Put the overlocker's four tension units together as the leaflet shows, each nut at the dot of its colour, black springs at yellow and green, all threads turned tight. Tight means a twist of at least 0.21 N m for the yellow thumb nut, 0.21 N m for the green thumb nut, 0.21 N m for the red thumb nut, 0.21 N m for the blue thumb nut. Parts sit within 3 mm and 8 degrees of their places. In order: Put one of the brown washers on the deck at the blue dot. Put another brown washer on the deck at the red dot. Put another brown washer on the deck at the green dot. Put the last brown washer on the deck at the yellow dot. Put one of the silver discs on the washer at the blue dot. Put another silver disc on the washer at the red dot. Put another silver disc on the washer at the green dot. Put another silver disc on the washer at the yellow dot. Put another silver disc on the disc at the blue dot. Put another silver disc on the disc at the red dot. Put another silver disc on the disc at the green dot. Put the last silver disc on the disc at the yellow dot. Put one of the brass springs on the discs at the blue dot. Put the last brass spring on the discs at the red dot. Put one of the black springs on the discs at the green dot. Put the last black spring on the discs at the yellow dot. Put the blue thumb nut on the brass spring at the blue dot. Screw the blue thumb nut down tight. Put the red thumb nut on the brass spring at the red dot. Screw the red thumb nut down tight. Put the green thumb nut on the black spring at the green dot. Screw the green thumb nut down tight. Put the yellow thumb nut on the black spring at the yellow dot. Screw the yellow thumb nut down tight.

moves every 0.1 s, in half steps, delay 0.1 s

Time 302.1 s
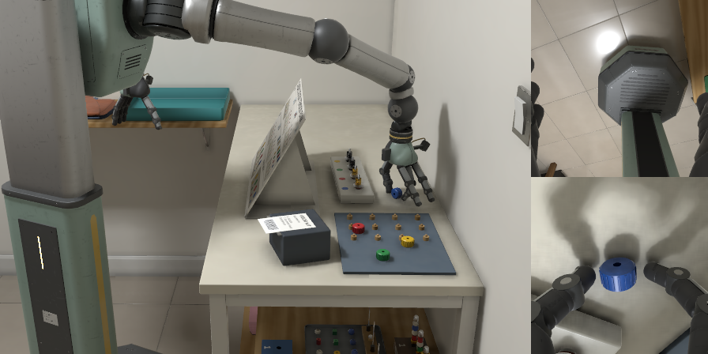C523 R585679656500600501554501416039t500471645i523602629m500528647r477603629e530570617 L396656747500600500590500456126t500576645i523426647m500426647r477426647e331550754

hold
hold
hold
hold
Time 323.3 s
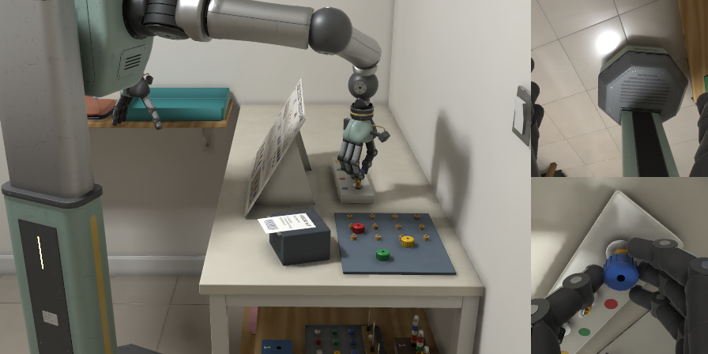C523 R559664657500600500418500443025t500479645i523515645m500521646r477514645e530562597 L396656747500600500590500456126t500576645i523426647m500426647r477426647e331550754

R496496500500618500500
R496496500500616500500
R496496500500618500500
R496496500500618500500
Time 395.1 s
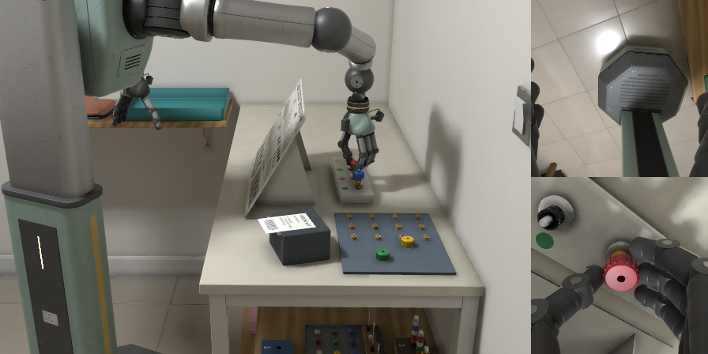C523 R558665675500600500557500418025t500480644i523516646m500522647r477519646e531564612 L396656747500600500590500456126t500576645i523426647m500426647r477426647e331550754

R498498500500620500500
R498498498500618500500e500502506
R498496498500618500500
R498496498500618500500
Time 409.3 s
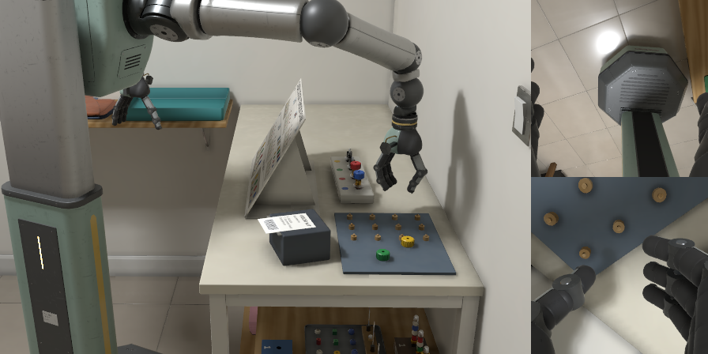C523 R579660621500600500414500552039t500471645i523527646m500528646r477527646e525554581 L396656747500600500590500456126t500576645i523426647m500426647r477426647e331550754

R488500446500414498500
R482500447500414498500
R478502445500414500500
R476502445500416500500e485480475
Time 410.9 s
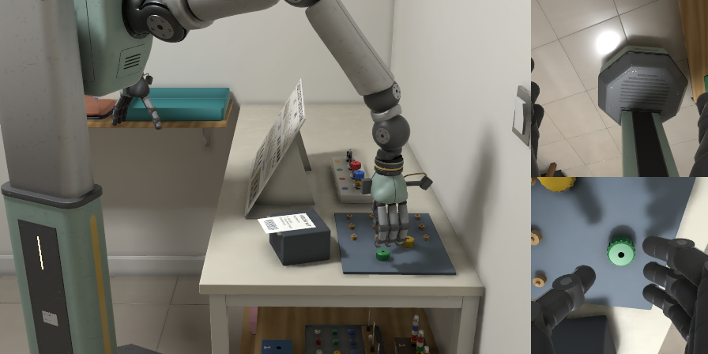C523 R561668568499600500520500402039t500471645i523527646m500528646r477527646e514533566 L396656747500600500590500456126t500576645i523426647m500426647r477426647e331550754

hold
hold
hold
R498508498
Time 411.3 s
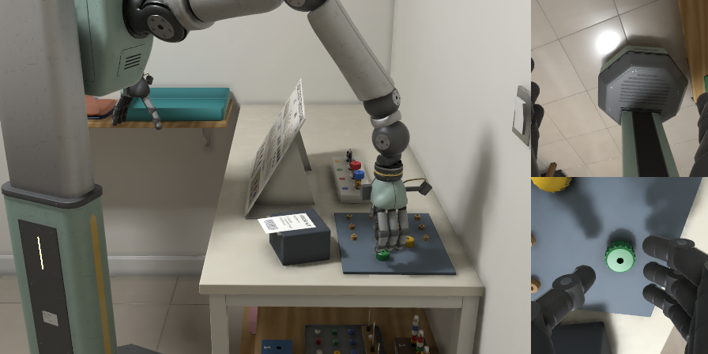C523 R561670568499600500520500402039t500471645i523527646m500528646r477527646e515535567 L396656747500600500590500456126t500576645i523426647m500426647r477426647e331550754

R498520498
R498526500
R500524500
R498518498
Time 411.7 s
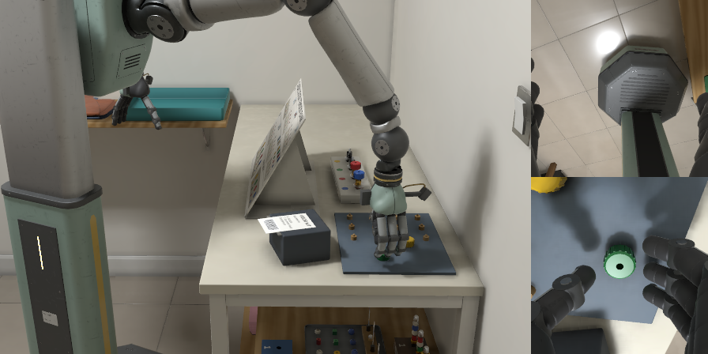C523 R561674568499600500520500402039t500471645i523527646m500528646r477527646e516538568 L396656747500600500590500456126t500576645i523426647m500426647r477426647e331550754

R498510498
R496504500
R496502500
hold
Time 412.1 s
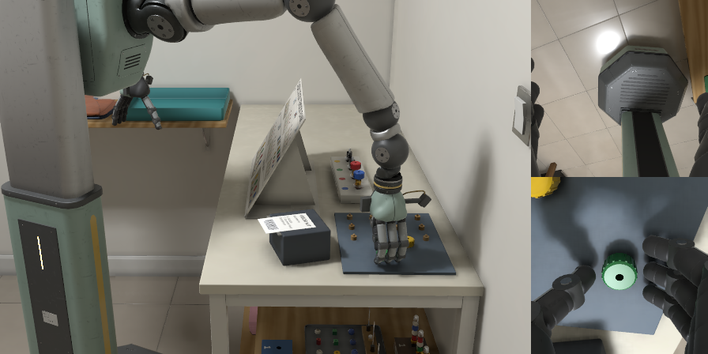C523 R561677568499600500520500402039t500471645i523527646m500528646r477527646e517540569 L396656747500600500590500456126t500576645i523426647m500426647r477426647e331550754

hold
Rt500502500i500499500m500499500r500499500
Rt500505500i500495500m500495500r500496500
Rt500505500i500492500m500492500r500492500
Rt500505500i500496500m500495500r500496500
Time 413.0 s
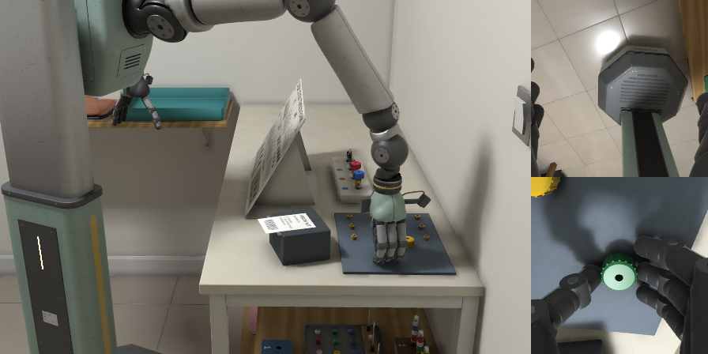C523 R561678568500600500520500402026t500477645i523520646m500521647r477520646e517540569 L396656747500600500590500456126t500576645i523426647m500426647r477426647e331550754

Rt500506498i500499500m500496499r500499500
Rt500508497i500497499m500495498r500497499
R498496498
R498490498t500507498i500497499m500493498r500497499
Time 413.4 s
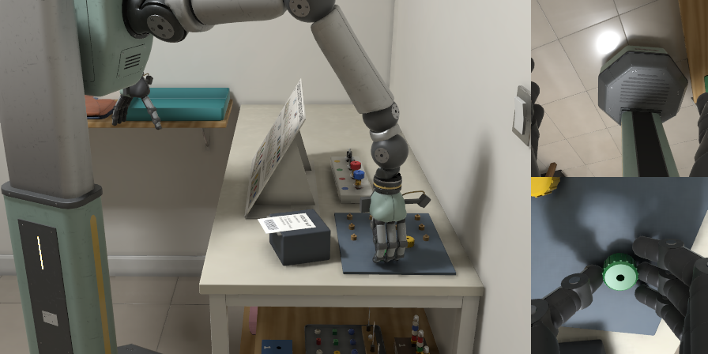C523 R561678568500600500520500402025t500479644i523519646m500522647r477519646e517540569 L396656747500600500590500456126t500576645i523426647m500426647r477426647e331550754

R498482498i500498500m500492498r500498500
R498476500t500505499
R498472500m500491498
R498468500t500505499i500499500r500499500
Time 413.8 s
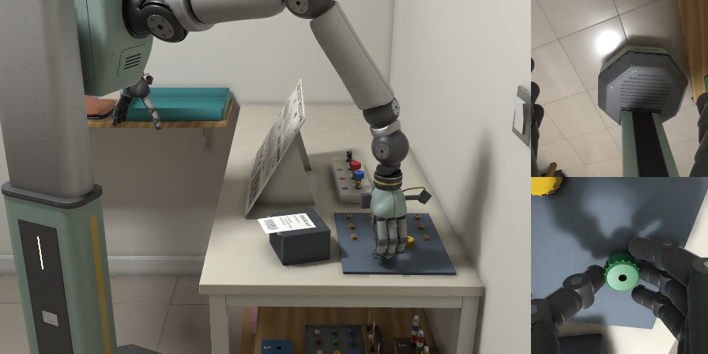C523 R561675568500600500520500402025t500480644i523516645m500522647r477517645e517538568 L396656747500600500590500456126t500576645i523426647m500426647r477426647e331550754

R496468500
R496478500
R498492498
Rt500507498i500499500m500490498r500499500
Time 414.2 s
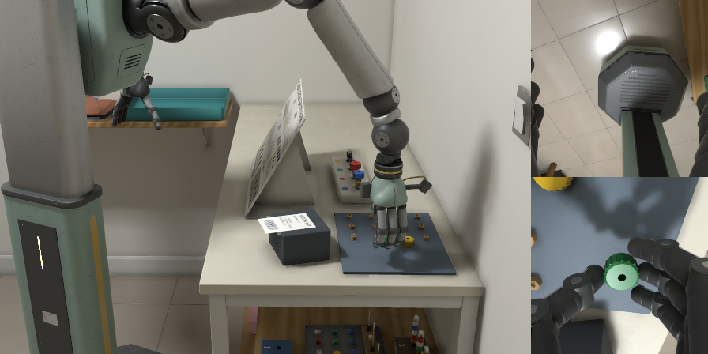C523 R560669568500600500520500402025t500480644i523516645m500522647r477516645e515533567 L396656747500600500590500456126t500576645i523426647m500426647r477426647e331550754

hold
R498496500
R496488500e498494494 L498488500e502490500
R496474498e498480494 L498474500e502476500
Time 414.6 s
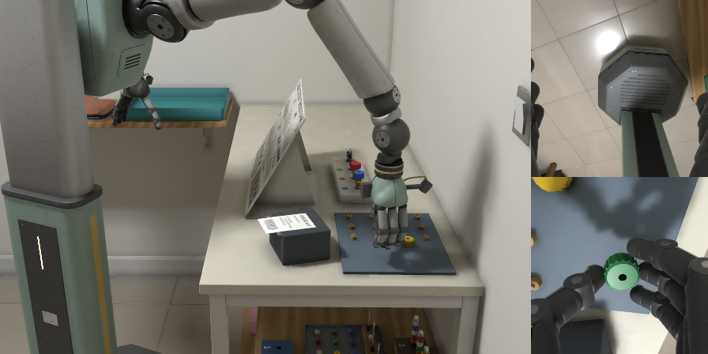C523 R561669568499600500520500402024t500480644i523515645m500522648r477515645e515534567 L396656747500600500590501456126t500576645i523426647m500426647r477426647e331550754

R498466498e500470500 L496468498e502468500
R498470498e502474502 L496474498e502474500
R498484500e502490502 L498484498e504486502
Ri500499500m500489496 L498494500
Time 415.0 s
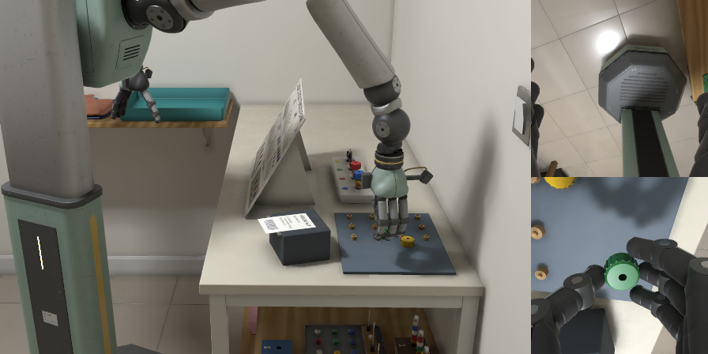C523 R561663568500600500520500402024t500480644i523515645m500522648r477515645e514528566 L396650747500600500590500456126t500576645i523426647m500426647r477426647e331544754

hold
hold
hold
hold
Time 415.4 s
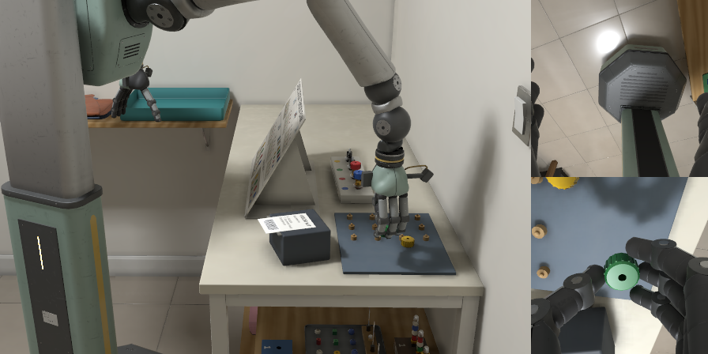C523 R561663568500600500520500402024t500480644i523514645m500522647r477515645e514528566 L396649747500600500590500456126t500576645i523426647m500426647r477426647e331544754

Re496506492
Re491512484
Re489514480
Re487516479
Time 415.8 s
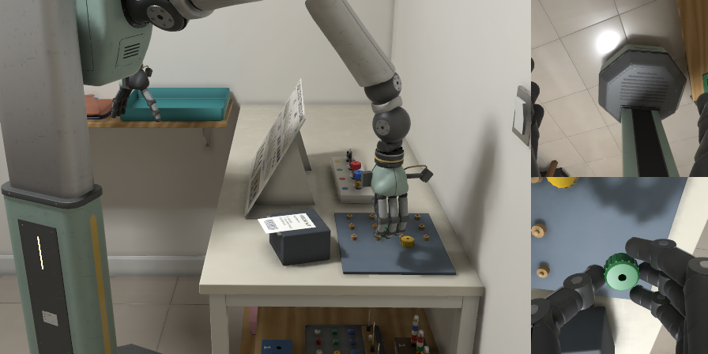C523 R561663568500600500520500402024t500480644i523514645m500522647r477515645e513529565 L396649747500600500590500456126t500576645i523426647m500426647r477426647e331544754

R496498498e487518479
Re487516481
Re489518482
Re487522481
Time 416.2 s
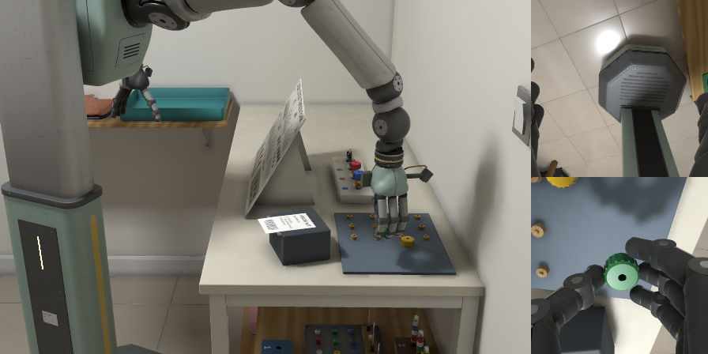C523 R561663568500600500520500402024t500480644i523514645m500522647r477515645e510532560 L396649747500600500590500456126t500576645i523426647m500426647r477426647e331544754

Re487526481
R496500498e487522483
Re489524484
Re489524486
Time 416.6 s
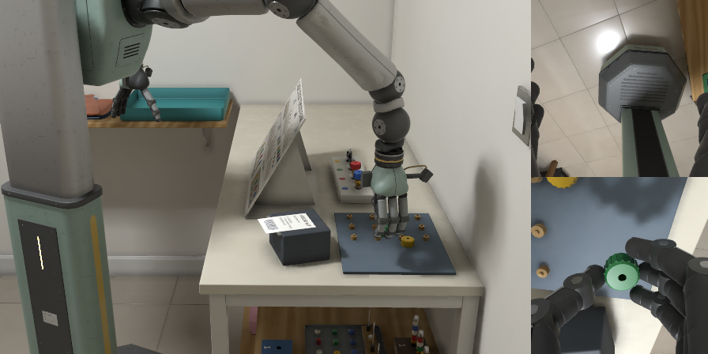C523 R561663568500600500520500402024t500480644i523514645m500522647r477515645e507537556 L396649747500600500590500456126t500576645i523426647m500426647r477426647e331544754

hold
hold
hold
hold
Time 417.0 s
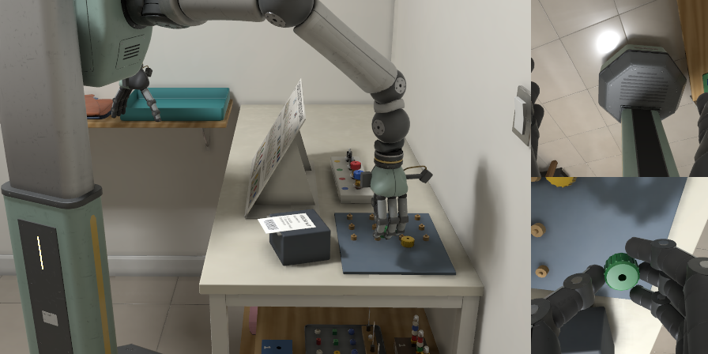C523 R561663568500600499520500402024t500480644i523514645m500522647r477515645e506540554 L396649747500600500590500456126t500576645i523426647m500426647r477426647e331544754

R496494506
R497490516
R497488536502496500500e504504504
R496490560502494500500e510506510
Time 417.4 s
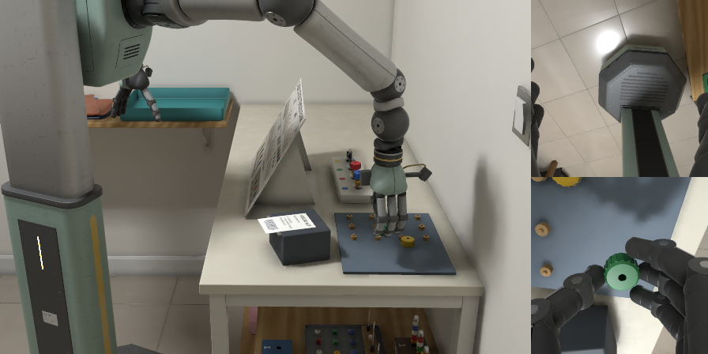C523 R560662570500600500520500402024t500480644i523514645m500522647r477515645e506540554 L396649747500600500590500456126t500576645i523426647m500426647r477426647e331544754

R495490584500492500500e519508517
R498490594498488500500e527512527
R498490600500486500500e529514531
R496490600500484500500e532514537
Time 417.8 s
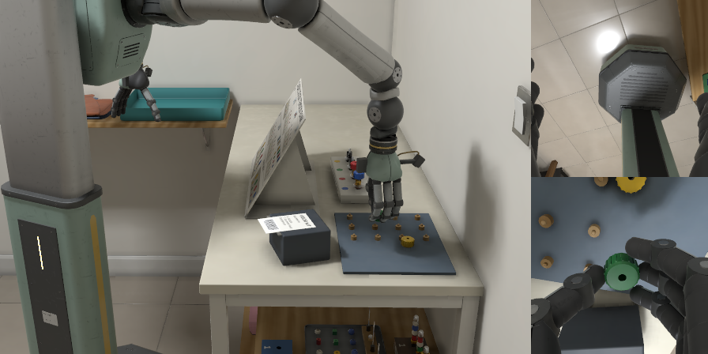C523 R560660586500600500527500404024t500480644i523514645m500522647r477515645e509541557 L396649747500600500590500456126t500576645i523426647m500426647r477426647e331544754

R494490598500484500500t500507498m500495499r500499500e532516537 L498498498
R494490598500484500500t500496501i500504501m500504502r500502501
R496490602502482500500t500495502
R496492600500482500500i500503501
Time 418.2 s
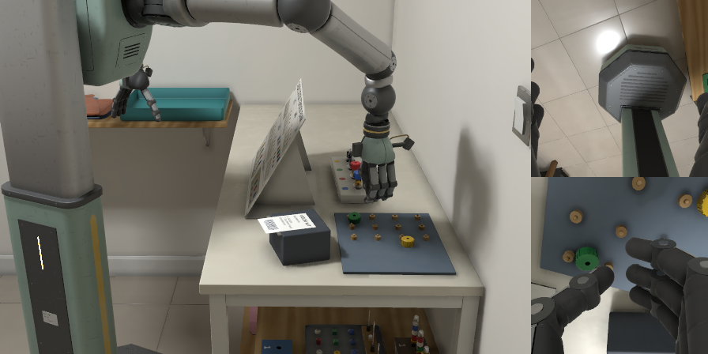C523 R560658608500600500538500407010t500486643i523514645m500514645r477515645e516544565 L396649747500600500590500456126t500576645i523426647m500426647r477426647e331544754

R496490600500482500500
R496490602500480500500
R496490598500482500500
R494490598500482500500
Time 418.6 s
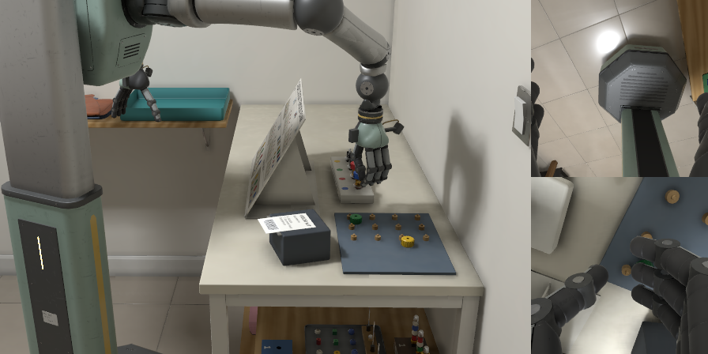C523 R559657631500600500551500414018t500481645i523517646m500517646r477517646e523548577 L396649747500600500590500456126t500576645i523426647m500426647r477426647e331544754

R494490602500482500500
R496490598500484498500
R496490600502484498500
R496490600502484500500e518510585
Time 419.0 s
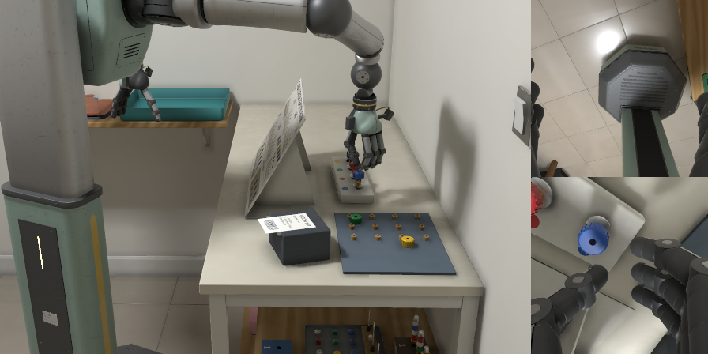C523 R559655652500600500561500421018t500481645i523517646m500517646r477517646e529552593 L396649747500600500590500456126t500576645i523426647m500426647r477426647e331544754

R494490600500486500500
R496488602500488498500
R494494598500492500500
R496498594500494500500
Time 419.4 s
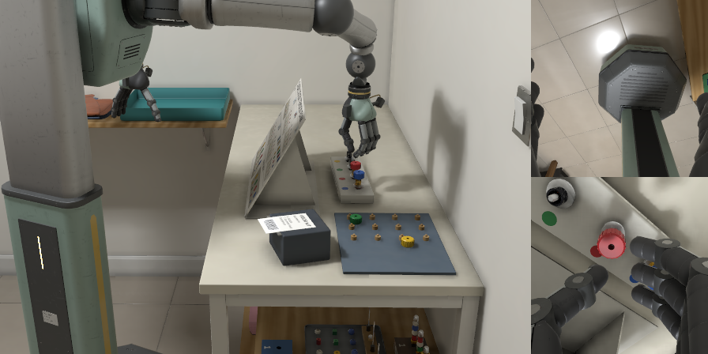C523 R558654675500600500570500428018t500481645i523517646m500517646r477517646e532554611 L396649747500600500590500456126t500576645i523426647m500426647r477426647e331544754

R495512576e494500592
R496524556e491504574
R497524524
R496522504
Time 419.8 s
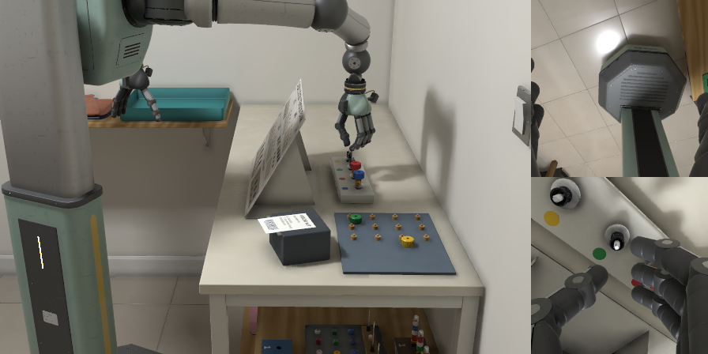C523 R558656691500600499572500430018t500481645i523517646m500517646r477517646e531555629 L396649747500600500590500456126t500576645i523426647m500426647r477426647e331544754

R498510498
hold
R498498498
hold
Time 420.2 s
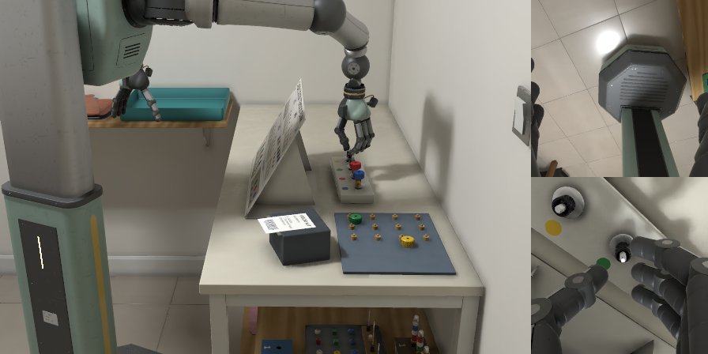C523 R558660693500600500571500430018t500481645i523517646m500517646r477517646e530557631 L396649747500600500590501456126t500576645i523426647m500426647r477426647e331544754

R498496498t500498500i500502500m500502500r500503500
R498486498t500494500i500506500m500506500r500506500
R496474494500502500500t500491500i500509500m500509500r500509500
R495470468500512500500t500491500i500508500m500508500r500508500
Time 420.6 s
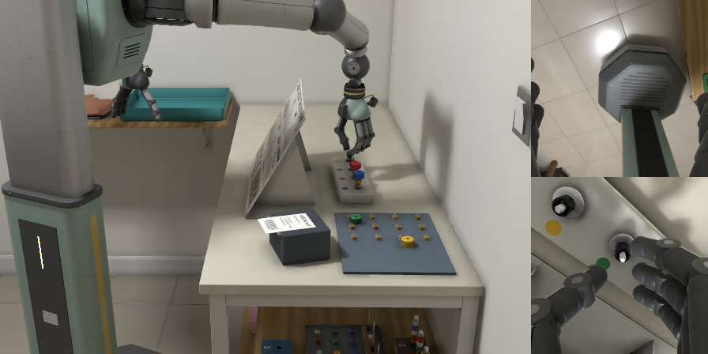C523 R558659693500600500571500430020t500480645i523518646m500518646r477518646e530556630 L396649747500600500590500456126t500576645i523426647m500426647r477426647e331544754

R491476438500524500500
R490488406500542500500i500503500
R489500388500558500500
R489506380500570500500
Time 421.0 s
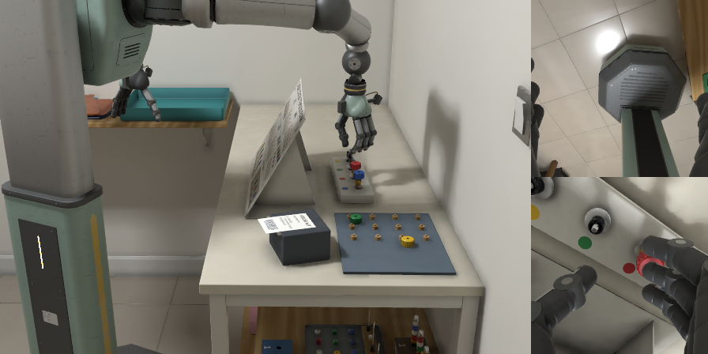C523 R557655681500600500557500418038t500471645i523527646m500527646r477527646e532554617 L396649747500600500590500456126t500576645i523426647m500426647r477426647e331544754

R487508380500578500500
R487510382500580500500
R487510380500582500500
R487508378500580500500
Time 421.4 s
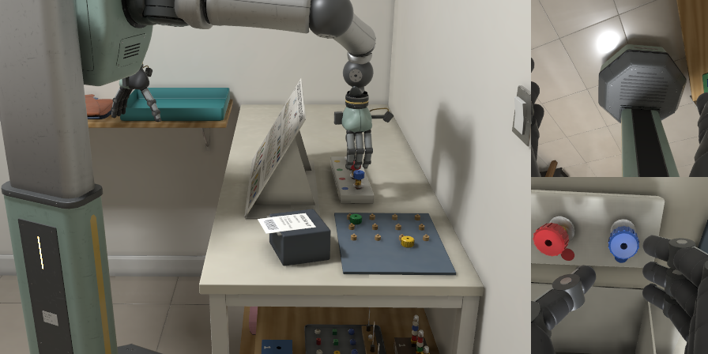C523 R555657655500600500505500400038t500471645i523527646m500527646r477527646e529552593 L396649747500600500590500456126t500576645i523426647m500426647r477426647e331544754

R487508378500576500500
R487512380500568502500
R489518386500556502500e465484433 Le504500502
R490532412500534500500
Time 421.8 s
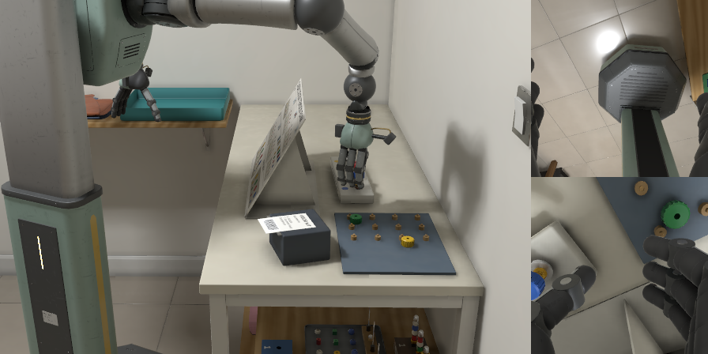C523 R553659629500600500450500413038t500471645i523527646m500527646r477527646e522547574 L396649747500600500590500456126t500576645i523426647m500426647r477426647e331544754

R494546444500514500500
R497542472500504500500
R498530492
R496514500
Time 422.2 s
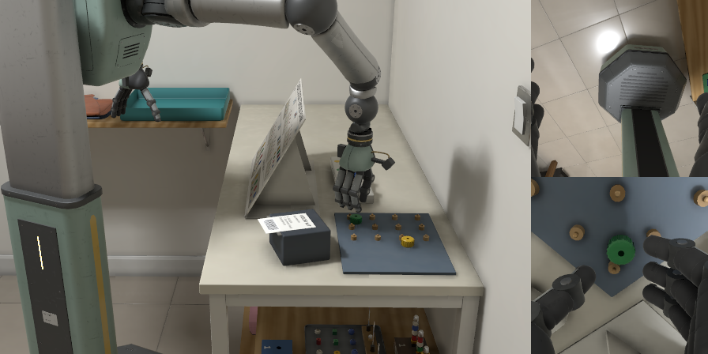C523 R552668615500600500437500422039t500471645i523528646m500527646r477527646e519546569 L396649747500600500590500456126t500576645i523426647m500426647r477426647e331544754

hold
hold
R498496498
R500498500t500501500i500499500m500499500r500499500
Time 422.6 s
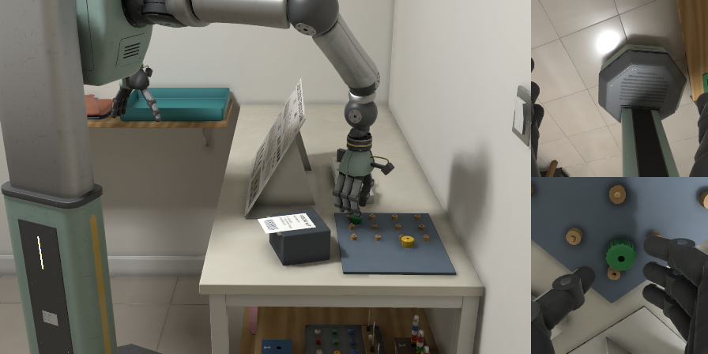C523 R552670615500600500437500422039t500471645i523528646m500527646r477527646e519546570 L396649747500600500590500456126t500576645i523426647m500426647r477426647e331544754

R500508498500504500500t500503499
R498520496500506500500t500501500
R498524496t500502500i500499500m500499500
R498522498t500505499i500497500m500497500r500498500
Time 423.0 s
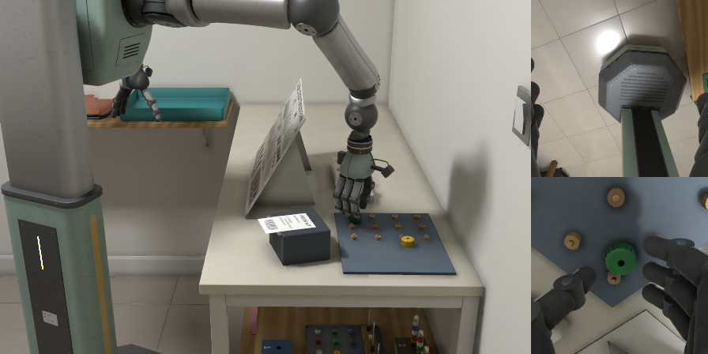C523 R552672614500600500435500424036t500472644i523527646m500526646r477526646e520547571 L396649747500600500590500456126t500576645i523426647m500426647r477426647e331544754

R496516498t500501500i500499500m500499500r500500501
R496512498t500499500
Rt500498501m500501500r500501500
R498500500
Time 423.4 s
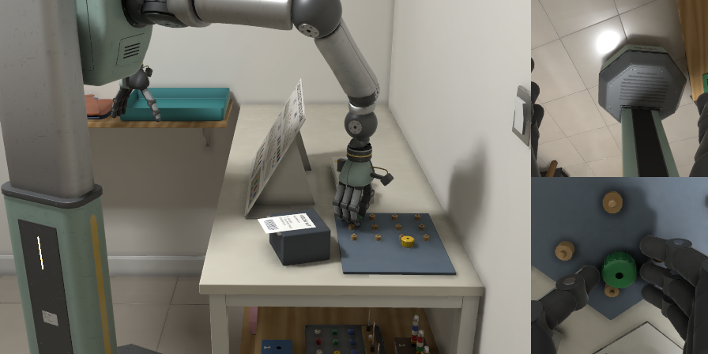C523 R552677614500600500435500424033t500474644i523525646m500525646r477526647e521548573 L396649747500600500590500456126t500576645i523426647m500426647r477426647e331544754

hold
R498498500t500503500i500497500m500497500r500496500
Rt500505500i500495500m500495500
R498498500t500505500r500495500
Rt500505500i500495500m500496500r500495500
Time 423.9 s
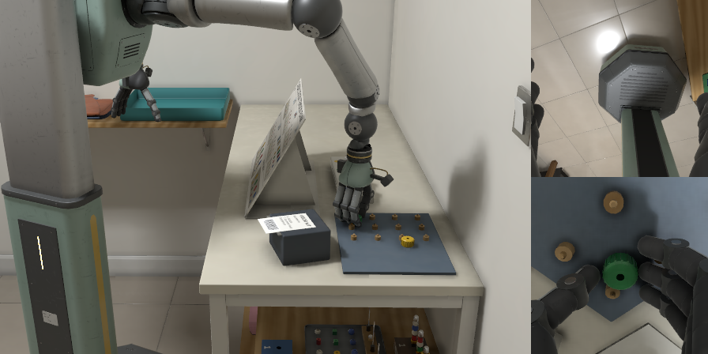C523 R552677614500600500435500424030t500475645i523522646m500523646r477523647e521548574 L396649747500600500590500456126t500576645i523426647m500426647r477426647e331544754

Rt500505500i500496500m500496500r500495500
Rt500502499i500499500m500499500r500500499
Rt500505498i500499499m500497499r500500499
Rt500508497i500498499m500495498r500499499
